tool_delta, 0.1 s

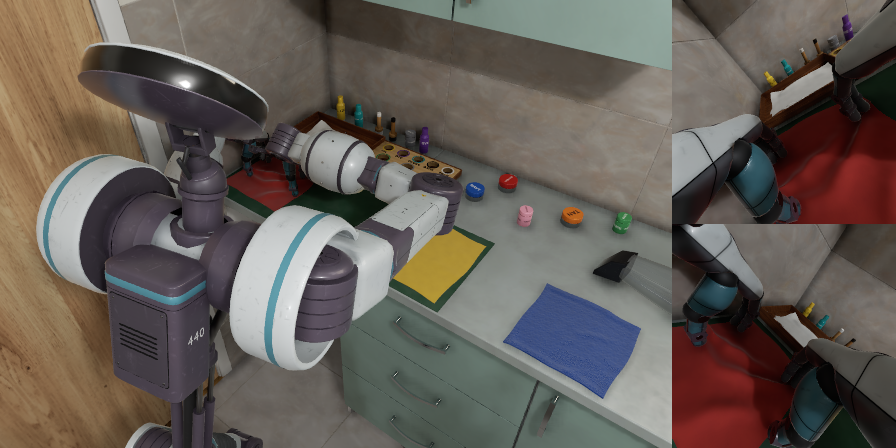R -156 971 1303, -1 100 2, 30 -2 95, 67, tips 21 15 153, 30 101 155, 6 102 154. L -297 971 1407, -3 100 3, -51 1 -86, 67, tips 21 -14 153, 30 -102 154, 6 -102 154. Base. Camera 1004, -3 66 75, 100 5 0

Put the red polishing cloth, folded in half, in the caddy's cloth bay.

R500499505500500500501t500500500i500500500m500500500 L500500505500500500501t500500500i500500500m500500500 B500500500
